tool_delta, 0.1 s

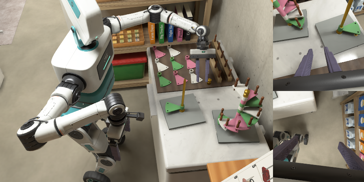R -119 994 581, 0 100 0, -26 0 -97, 128. L 290 1126 1035, -2 79 -62, -100 -1 2, 36. Base. Camera 1248, -5 76 65, 100 6 0

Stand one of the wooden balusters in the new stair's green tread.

R500500500 L480471473511499486500 B500500500
